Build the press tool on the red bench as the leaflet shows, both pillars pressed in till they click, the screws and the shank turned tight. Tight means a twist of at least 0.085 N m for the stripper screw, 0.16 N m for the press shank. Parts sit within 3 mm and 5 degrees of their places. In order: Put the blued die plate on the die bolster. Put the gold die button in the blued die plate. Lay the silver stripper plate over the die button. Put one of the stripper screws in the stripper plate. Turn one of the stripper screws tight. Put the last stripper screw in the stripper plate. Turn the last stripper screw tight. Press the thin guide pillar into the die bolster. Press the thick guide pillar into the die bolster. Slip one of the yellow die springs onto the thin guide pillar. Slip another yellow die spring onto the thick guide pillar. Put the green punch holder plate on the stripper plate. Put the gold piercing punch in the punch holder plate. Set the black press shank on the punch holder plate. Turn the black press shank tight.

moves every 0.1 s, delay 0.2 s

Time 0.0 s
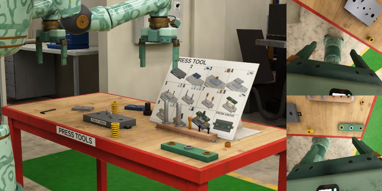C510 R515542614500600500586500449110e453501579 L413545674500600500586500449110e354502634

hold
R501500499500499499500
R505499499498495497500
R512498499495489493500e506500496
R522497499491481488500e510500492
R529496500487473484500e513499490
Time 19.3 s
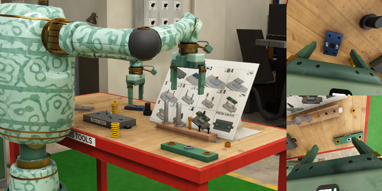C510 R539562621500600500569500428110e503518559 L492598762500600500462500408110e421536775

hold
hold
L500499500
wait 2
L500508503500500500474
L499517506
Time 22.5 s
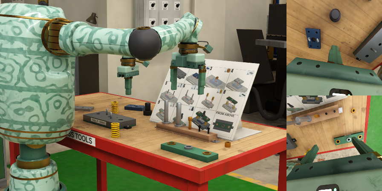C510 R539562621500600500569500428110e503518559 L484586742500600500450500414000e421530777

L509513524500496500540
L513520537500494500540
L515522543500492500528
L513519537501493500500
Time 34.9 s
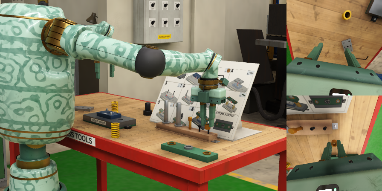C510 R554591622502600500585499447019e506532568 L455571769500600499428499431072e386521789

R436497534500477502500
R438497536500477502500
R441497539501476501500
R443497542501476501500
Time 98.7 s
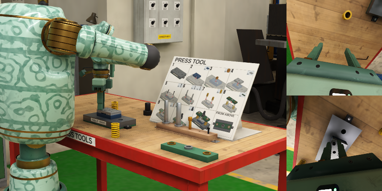C510 R458594699500600500503500600020e505536643 L455571769500600500428500431072e386523789

R499500500500479500500
hold
hold
hold
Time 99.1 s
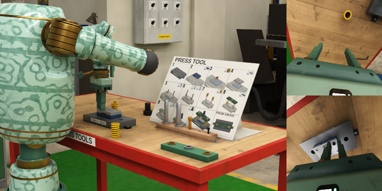C510 R458594699500600499446501584020e503540643 L455571769500600500428500431072e386523789

R500499499501500500480
hold
hold
hold
R499500500499512500500e500500501
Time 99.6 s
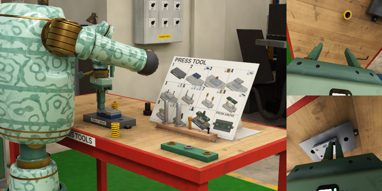C510 R458594699500600500445500584009e504540643 L455571769500600500428500431072e386523789

R499500500499534500500
R499500500500549500500
R499500500500553499500e503487502
R499500500499554499500
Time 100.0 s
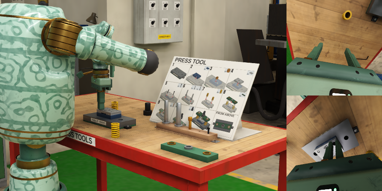C510 R458594699500600500466500594009e504539643 L455571769500600500428500431072e386523789

R499500500499554500500
R499500500499554500500e502488502
R500499500499554499500
R500499499499554499500
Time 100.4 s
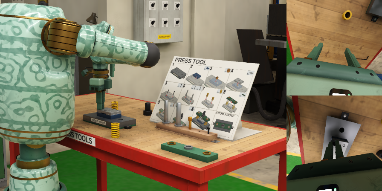C510 R457594699500600500544500590009e505533644 L455571769500600500428500431072e386523789

R500499499500553499500e501487502
R499499499500554499500
R499499499500554500500
R499499499500554500500e500487503
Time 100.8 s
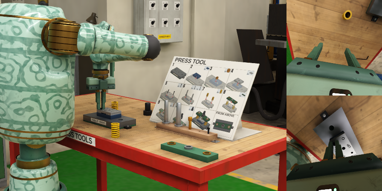C510 R458594699500600500595500531009e505527646 L455571769500600500428500431072e386523789

R499499500499554499500
R499499500499554499500
R499499500500554499500e499486502
R499499500500541500500
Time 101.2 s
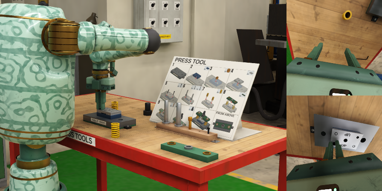C510 R457594699500600500588500452009e505521648 L456571769500600500428500431072e386524789

R499499500500520500500
hold
hold
hold
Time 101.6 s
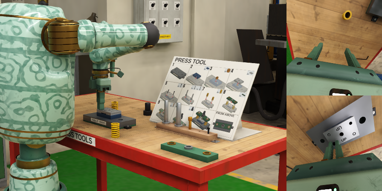C510 R457594699500600500547500412009e504516649 L455571769500600500428500431072e386523789

R499499500500511500500
R499499500500520500500
R500499500500514500500
R500499500
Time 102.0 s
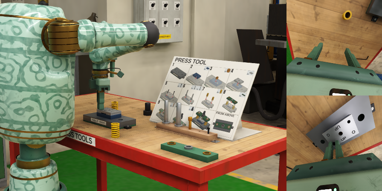C510 R457594699500600500537500407009e504516649 L455571769500600500428500431072e386523789

hold
hold
R500499500500511499500
R500499500500520499500
R500499500500515500500
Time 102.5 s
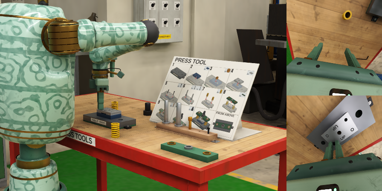C510 R457594699500600500530500404009e504515649 L455571769500600500428500431072e386523789

hold
hold
R499499500500510500500
R499499500500519499500
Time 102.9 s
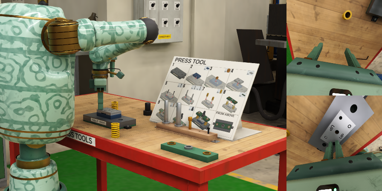C510 R457594699500600500510500401009e503513650 L455571769500600500428500431072e386523789

R500499500500515499500e500498500
hold
hold
R500499500500500500512
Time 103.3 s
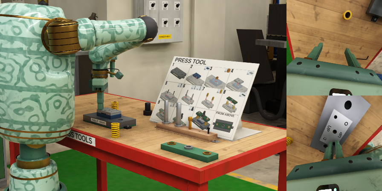C510 R457594699500600500492500400009e503511650 L455571769500600500428500431072e386523789

hold
hold
hold
R499500499500496500500
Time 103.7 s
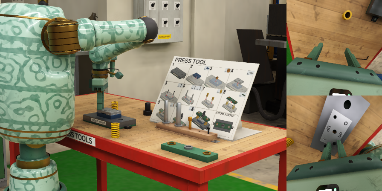C510 R457594699500600500491500400021e503512650 L455571769500600500428500431072e386523789

R499500499500475500500
R500499499501453501500
R500499500501443501500
R500500500501441501500
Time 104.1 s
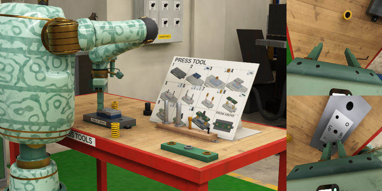C510 R457594699501600500507500400021e503513650 L455571769500600500428500431072e386523789

R499500500500440501500e503519495
R500500499500440501500
R500500499500441501500
R500499500501441500500
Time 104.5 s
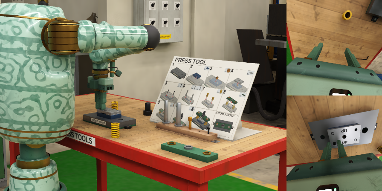C510 R457593699500600500581500441021e505520648 L455571769500600500428500431072e386523789

R500499500501440500500e500517496
R500500500501440501500
R500500500500441501500
R500500500501441500500
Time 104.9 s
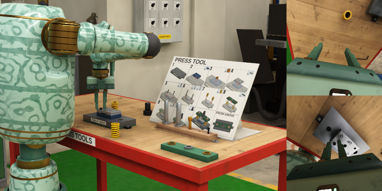C510 R457593699500600500596500527021e505527646 L455571769500600500428500431072e386523789

R499500500501441501500e498517497
R499500499501441501500
R500500499501441500500
R500500500501441500500e496516498
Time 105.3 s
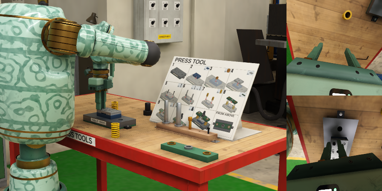C510 R458593699499600500540500592021e505534644 L455571769500600500428500431072e386523789

R500500500500440501500
R500500500500440501500
R500499500501441501500e495516497
R499500500501441501500
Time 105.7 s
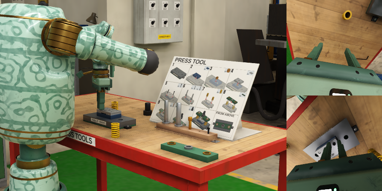C510 R458594699499600499453500588021e504540643 L455571769500600500428500431072e386523789

R499500499501441500500
R500500500501441500500e493517497
R500500500501441501500
R500500500501441501500
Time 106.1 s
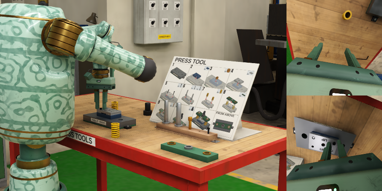C510 R458593699500600499402500519021e501547642 L455571769500600500428500431072e386523789

R500499500501440501500e491517497
R500499500501444501500
R500500499500466500500
R499500499500488500500
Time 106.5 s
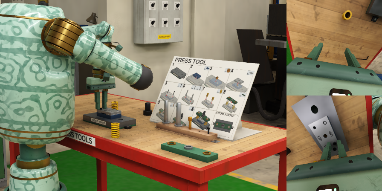C510 R458593699500600500424500435021e498554640 L455571769500600500428500431072e386523789

R500500500
hold
R500500500500501500480
hold
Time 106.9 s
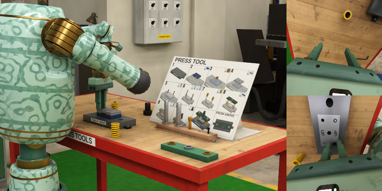C510 R458593699500600500447500415021e496557640 L455571769500600500428500431072e386523789

R500499500
hold
R501499500500504499500
R500499500500525499500
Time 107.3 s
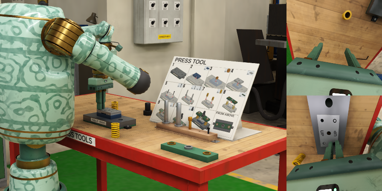C510 R458594699500600500447499415009e496557640 L455571769500600500428500431072e386523789

R500499500500547499500e507488502
R500499500500558499500
R500499500500559499500e508484503
R500499500499559499500
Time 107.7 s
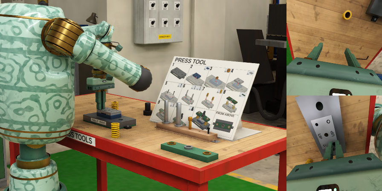C510 R458594699500600500420500439009e498554641 L455571769500600500428500431072e386523789

R500499500499560499500e506484503
R500499500500560499500
R500499499500560499500
R499499499499559499500e505484503
